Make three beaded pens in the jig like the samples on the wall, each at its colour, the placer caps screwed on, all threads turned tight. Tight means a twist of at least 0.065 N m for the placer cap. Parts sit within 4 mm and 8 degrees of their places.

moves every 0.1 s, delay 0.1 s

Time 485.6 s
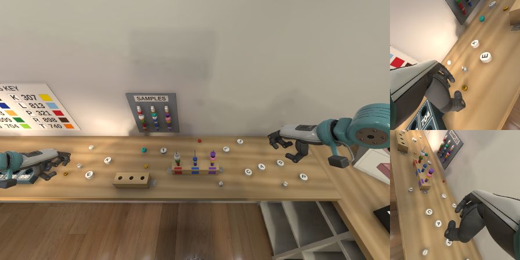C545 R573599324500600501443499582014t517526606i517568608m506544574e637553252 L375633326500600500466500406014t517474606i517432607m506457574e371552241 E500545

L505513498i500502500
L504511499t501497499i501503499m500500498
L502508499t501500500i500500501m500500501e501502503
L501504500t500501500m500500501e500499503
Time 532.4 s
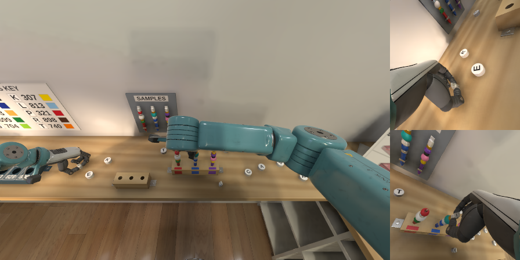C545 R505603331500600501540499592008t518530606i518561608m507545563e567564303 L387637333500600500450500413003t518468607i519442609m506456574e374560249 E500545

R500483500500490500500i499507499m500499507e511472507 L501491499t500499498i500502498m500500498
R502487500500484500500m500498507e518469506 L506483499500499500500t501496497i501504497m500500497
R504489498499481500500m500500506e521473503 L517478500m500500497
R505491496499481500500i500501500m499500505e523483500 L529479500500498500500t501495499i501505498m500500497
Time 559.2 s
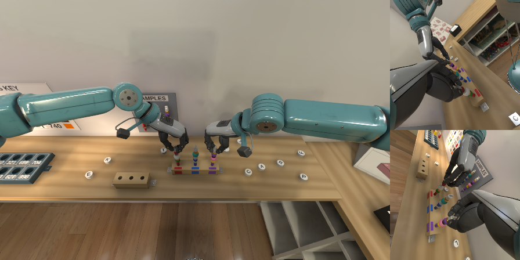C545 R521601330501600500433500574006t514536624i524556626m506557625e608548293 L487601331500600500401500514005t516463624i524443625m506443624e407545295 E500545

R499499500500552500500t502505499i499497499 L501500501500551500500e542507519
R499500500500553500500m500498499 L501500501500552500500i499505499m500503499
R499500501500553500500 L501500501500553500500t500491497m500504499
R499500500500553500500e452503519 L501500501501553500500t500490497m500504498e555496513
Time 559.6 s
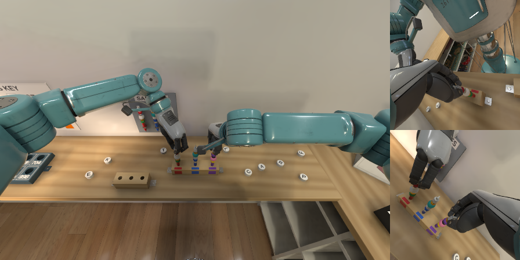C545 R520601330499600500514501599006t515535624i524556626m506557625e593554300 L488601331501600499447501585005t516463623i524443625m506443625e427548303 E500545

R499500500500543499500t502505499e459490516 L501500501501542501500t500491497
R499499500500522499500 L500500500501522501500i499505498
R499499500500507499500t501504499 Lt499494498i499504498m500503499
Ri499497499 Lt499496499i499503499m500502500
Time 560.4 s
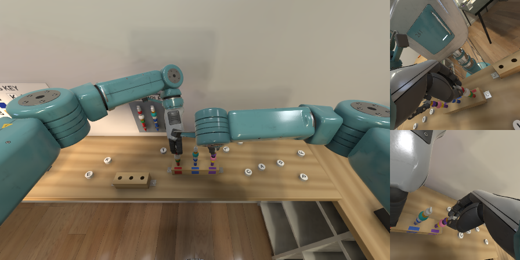C545 R520601330500600500541500591007t515535624i524557626m507557625e583551304 L488601331500600500473500596006t516464624i524443625m507443625e438547305 E500545

R501499499500485500500t500499500i500501500m500501500e515489497 L499499500500485500500t500501500i500499500m500499500
R501500500500465500500t500498500 L499499500500465500500t500501500i500498500m500498500
R501500500500451500500t500498500i500502500m500502500e544487485 L499500499500451500500t500502500i500498500m500498500
R501500500500446500500t500497500i500503500m500503500 L499500499500446500500t500503500i500497500m500497500e445501485
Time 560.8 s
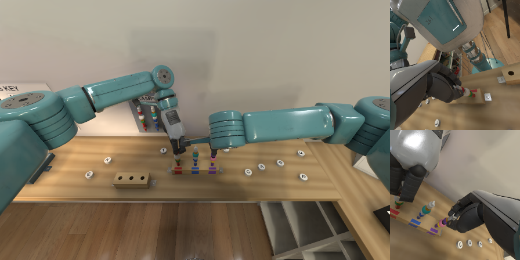C545 R521601330501600500498500600010t515533625i524558626m507559625e594547300 L488601331499600500434499575010t516466624i524441625m507440625e425548303 E500545

R501499500499446500500t500496500i500506500m500504500 L499499499500446499500i500497500m500497500
R502499500499449500500t500498500m500504500 L499499499500449499500e455491481
R502500501500452501500 L499500498500452499500t500502500m500498500
R501500501500457501500 L500500499500457499500i500499500e474480486
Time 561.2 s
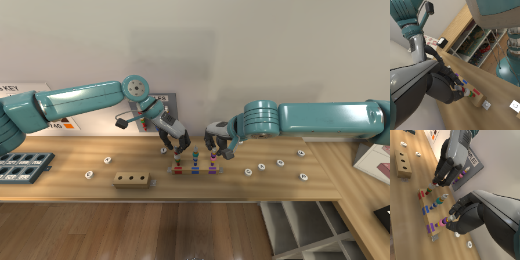C545 R521601330501600500424501565019t515530625i524564626m507563625e608542293 L487601331499600500400499501016t515469624i524438625m507437625e406544295 E500545

R500499502500461501500 L500500499500461499500
R500499502500464501500 L500499499500463500500t500501500
R500500502500465500500 L501500498500465500500e496481497
R500500501500465500500e488507508 L501500499500466499500
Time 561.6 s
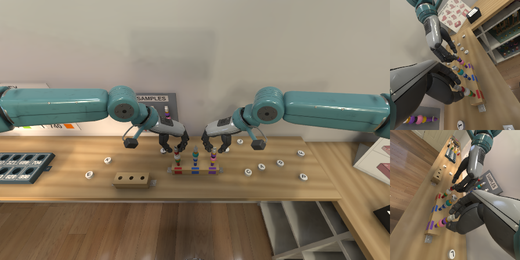C545 R521601330501600500403501524019t515530625i524564626m507563625e607542294 L487601330499600500411499455018t515469624i524437625m507437625e402535292 E500545

R500500501500464500500 L501500499500465499500
R499500500500460500500 L500500500500460500500
R499501500500455500500 L501500500500455500500e517507511
R499500501500451500500 L502499501500450499500
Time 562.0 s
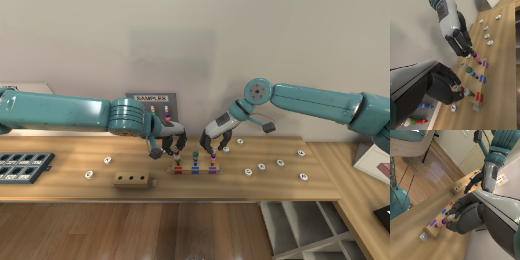C545 R521601331500600500410500457019t515530625i524564626m507564625e598547299 L487601330499600499458499409018t515470624i524437625m507437625e405536294 E500545

R499500501500447500500e452501519 L502499501501447499500e537506519
R499500501500445500500 L501500500501445500500
R499500501501445499500 L501500501500445500500e549507518
R499500500501459499500 L501500500500459500500
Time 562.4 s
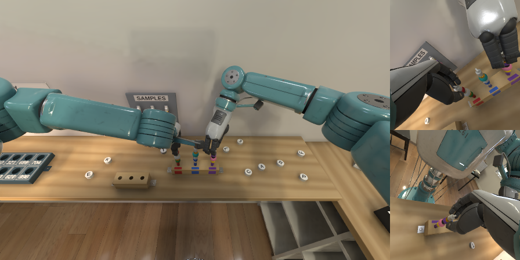C545 R521601331499600500459499409019t515530625i524564626m507564625e576547305 L488601330501600500527500404018t515470624i524437625m507437625e422539302 E500545

R500499500501481499500 L501500499500481501500
L500500499
hold
R500501501t501502500i500498500m500499500 Li500499500
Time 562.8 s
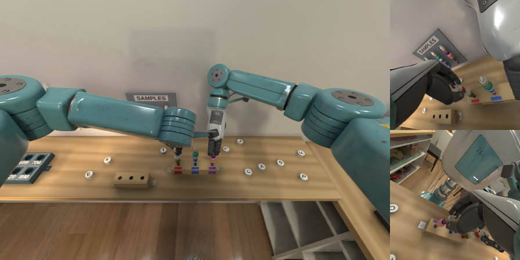C545 R521601331500600500475500403019t515530625i524564626m507564625e571547306 L488601330500600500543500410018t515470624i524437625m507437625e427540304 E500545

R499501500500501499500t501506500i500493500m500495500 L500501501500501500500t500496500i500503500m500505500
R499501498500503499500t500506500 L499501501500503500500
R499501498500508500500i500495499m500495500 L498500501500508500500t500496500i500504500m500505500
R500500499500514500500t500505499i499496499m500498499 L499500500500514500500t500496500i500504500m500503500
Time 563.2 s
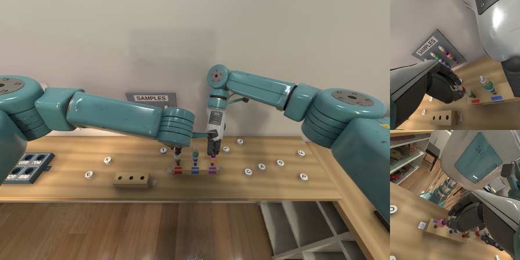C545 R520601330500600500469500405009t515535625i524558626m507559626e573547306 L488601330500600500537500407010t515466624i524440625m507441625e425540303 E500545

R501501500500527500500t501509497i499495498m500497498e528500495 L499501500500526500500t499500500i500499500m500501500
R501501500500541500500t501507498i499496499 L499501500499541500500t500493498i499502499m500503498
R502500500500550500500 L499500500499550500500t501487495i499505498m499506497e457492482
R502500500500553501500t502506498 L499500500500553500500t501486495i499507498
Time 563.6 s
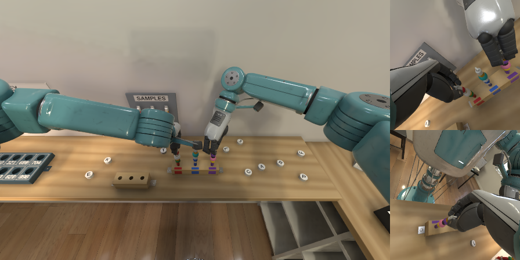C545 R521601330501600500418501443006t514536624i524557626m507558625e588547303 L487601330499600499474499403005t516463623i524440625m506444624e412538298 E500545

R501500500501550501500e546492481 L499500500500550499500t501487495i499508498m499506498
R501500500500546501500 L499500500500546499500i498509497m500505498e481486487
R501500500500542501500 L500500501500543500500t501488496
R501500500500538501500m499498500e519481489 L500500501500538500500m500503499
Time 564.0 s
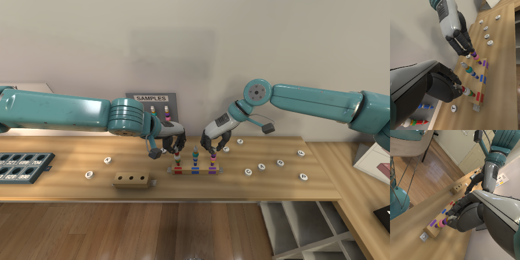C545 R521602331501600500400501505006t515536624i524557626m507558625e604543296 L487602330499600500420499440004t516462623i524441625m506446624e403533293 E500545

R500500500500535500500 L500499501500534499500
R500500500500534500500 L500499502500533500500t501489496i499508497m500502499e501512502
R500500499500534501500e503484498 L500500502500534500500t500490497e502529503
R500501499500534501500 L501500500500535500500t500491497i499507498e506537505
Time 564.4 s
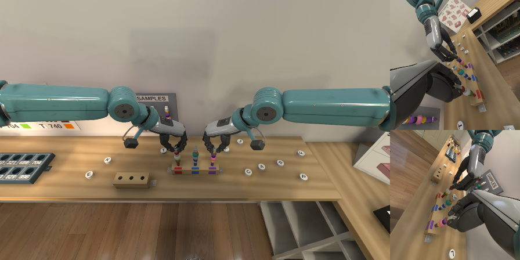C545 R521601330501600500412500547006t515537624i524557626m506558625e607535293 L487601331499600500402499479004t515462623i524441625m506446624e403537293 E500545

R500500500500534500500t501505499 L500500500500535500500m500501499
R499500500500540500500 L500500501500540500500t501491497m500501500
R499500500500547500500 L501500501500546500500m500502500
R499500500500551501500t502504499e470507517 L501500501500550500500t501492498
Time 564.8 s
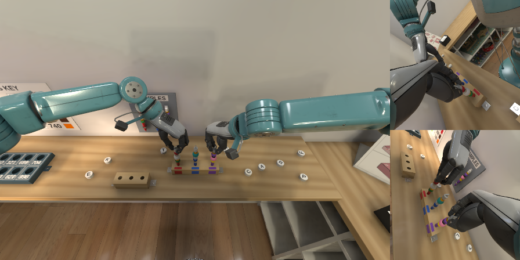C545 R521601330501600500462501592006t515536624i524557626m506558625e603537296 L487601331500600500411500546004t515462623i524441625m506445625e412547298 E500545

R498500501500552500500 L501500501500552500500
R498500501500553500500t501503499i500497499 L501500500500553501500t501493498m500501499e554495515
R499500500501553500500m500499499 L501501500501553501500t501494498i499506498
R499500499501538499500 L500500501501538501500i499505498
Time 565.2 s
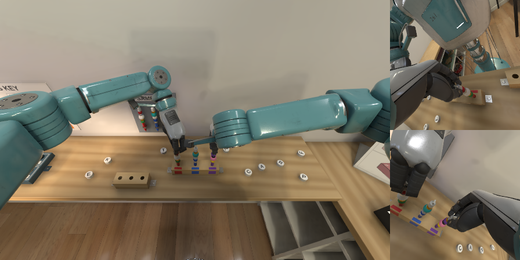C545 R520601330499600500528500596007t515536624i524557626m506558625e586540304 L488601331501600499460501592004t515462624i524441625m506445624e434547305 E500545

R499500499500517499500 L500500501501516501500t500495498i498506498
Rt501505499i499497499 L499500500501504501500m501500500
Rm500498500 L499500500t500494498
Rt502505499 Lt501492498i499507498m500501500
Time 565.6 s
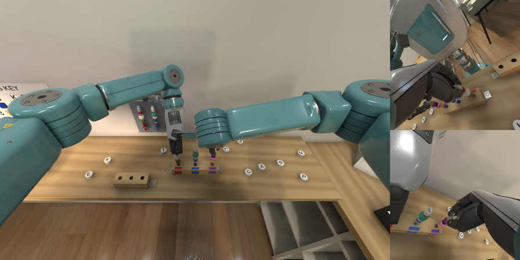C545 R520601330500600501542499591006t515536624i524557626m506558625e582542305 L488601331500600500474500597005t515463624i524441625m507445624e438547305 E500545

Lt501494498i499506498m500500501
Rt502504499 Lt501495499
R500500500500499500500t501503499i499498499m500499499e501496500 L500500500500499500500t500497499i499504499
R500499500500496500500t500501500i500499500m500500499 L500499500500496500500t500499500i500501500e496496500
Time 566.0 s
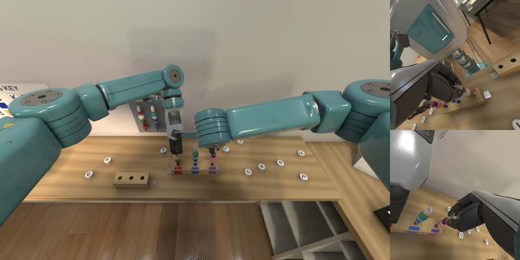C545 R520601330500600501541499591007t515536624i524557626m506558625e582541305 L488601331500600500473500596005t515463624i524441625m506445625e438546305 E500545

R501499499499488500500t500499500i500501500m500501500 L499499500500488500500t500501500i500499500m500499499
R501499500499470500500t500499500i500501500m500502500 L498500500500469500500i500499500m500498500
R501500500500453500500t500498500i500502500m500502501e542491486 L499500500500453500500t500502500i500498500m500497500e451501490
R501500500500446500500t500497500i500503500m500503500 L499499499500446500500t500502500i500497500m500497500
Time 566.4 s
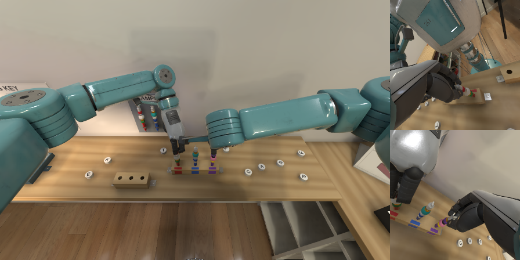C545 R521601330501600500502500600010t515534625i524559626m506560625e592538302 L487601331499600500437499578009t515465624i524439626m506443625e426546303 E500545

R501499500500446500500t500496500i500506500m500504500 L499499498500446499500t500503500i500496500m500496500
R502499500500449501500i500504500e533491481 L499500499500449499500i500498500m500496500e454493481
R502500500499453501500e521483486 L499500499500453499500t500503500i499500500m500496500
R501500501499458501500 L500499499500458499500i500501500
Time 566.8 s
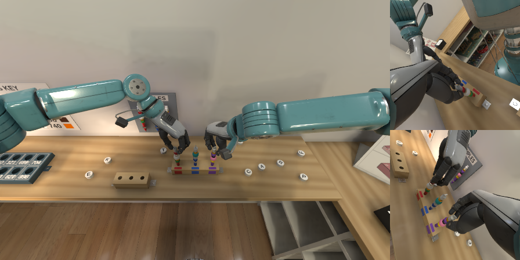C545 R521601329501600499432501574018t515531625i524563626m506564625e606534294 L487601331499600500401499513016t515468624i524436626m506438625e407543296 E500545

R500499502500464501500 L500500499500463499500e482478489
R501500502500467500500 L500500499500466500500
R501500502500467500500e499512502 L501500499500467500500
R500500501500467500500e498528503 L501500498500468499500e500479499
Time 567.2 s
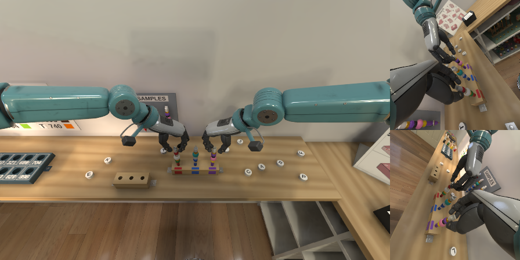C545 R521601330501600500405501531018t515530625i524563626m506564625e606534294 L487601330499600500408499462017t515469624i524437626m506437625e402534293 E500545

R500500501500467500500e494535505 L500500499500468499500
R500500500500466501500 L500500499499466500500
R499500500500460501500 L501500500499460500500
R499500501500454500500 L502499501501455499500
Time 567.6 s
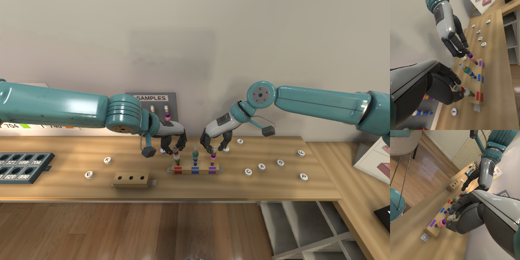C545 R521601331500600500402500479018t515530625i524563626m506564625e601545297 L487601329499600499439499421017t515469624i524437626m506437625e404532294 E500545

R499501501500450500500 L501499501501450499500e529508516
R499501501501447500500 L501500501500446500500
R499500501501445500500e445495516 L502500500500445500500e547506520
R499500501501446499500 L502500500500446500500
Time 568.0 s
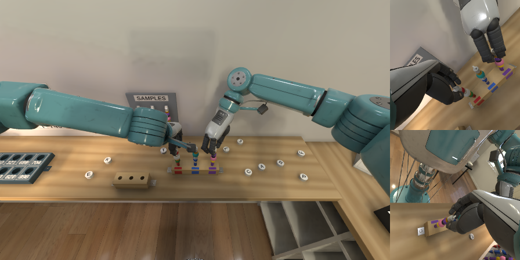C545 R521601331499600499445499417018t515530625i524563626m506564625e581547305 L488601330501600500511500401017t515469624i524437626m506437625e419535301 E500545

R499499501501463499500 L500500500500463501500
L500501499500484501500
hold
R501500500500500499500
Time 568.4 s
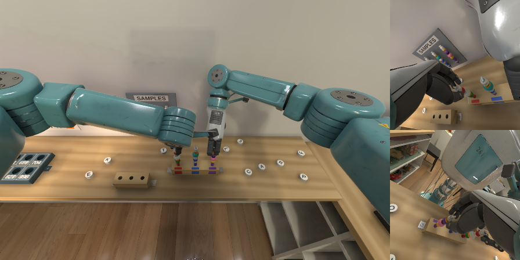C545 R520601331499600500474500403018t515530625i524563626m506564625e571546306 L488601330500600500543500410017t515469624i524437626m506437625e427537304 E500545

L500500500
hold
Rt501503500i500497500m501498500 Lt500499501i500502500m500501501
R499500500501501500500t501506500i500493500m501495500 L499500500500502500500t500496501i500506500m500504501
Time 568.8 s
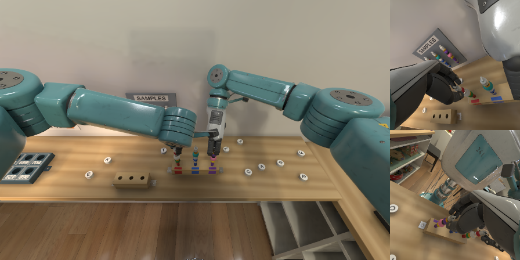C545 R521601331500600499474499403017t515531625i524563626m506563625e571546306 L488601330500600500543500410017t515469624i524437626m506437625e428537304 E500545

R499500500501504500500m500495500 L497500500500504500500t500495500m500505500
R499500500500509500500t500502500i499498500m500498500e509497499 L497500500500509500500t500497499i499502499m500502499
R500501499500516500500t500505498i499497498m500499499 L498501500500516500500t501493498i499503499m500503499
R501501500500529500500t500506498i499496498m500498499 L499501500500530500500t501489497i499505498m500505498e473492491
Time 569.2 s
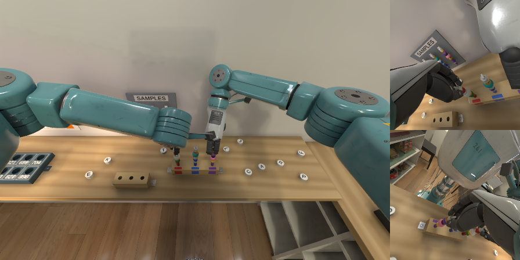C545 R520601331500600500456500410008t515536624i524558625m507559625e575546306 L487601330500600500524500403007t515464624i524442625m506441625e423537302 E500545

R501501500500543500500t501504499i500497499m500499500 L499501500500543500500t501486496i499507498m499507498
R502501499500551500500t501504499i499497499m500499499 L499500500500550500500i499507498
R502501499500553500500t502506498i499496499m500498499e552497482 L499500500499552500500t500489496e461493481
R501500500500549501500t502507498 L500500501500549500500t500491497i499506498m500504498
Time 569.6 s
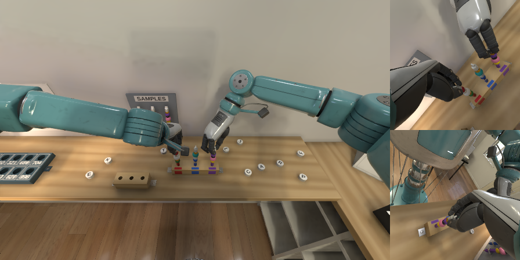C545 R521602331501600500411501454006t514537624i524557625m507559625e594546301 L487602330499600499462499408004t516462624i524443625m505443625e408534296 E500545

R501500500500544501500t502507498i499496499m499497499 L500501501500545499500t499493497i499504498e485486489
R501499499500540501500t502509497i499495498m499496498 L500501501499541499500t499495498m501503498
R500500499500536501500e517477490 L499500501499536500500i499503499
R500500500500533500500 L500500502500532500500t499493498i499504499
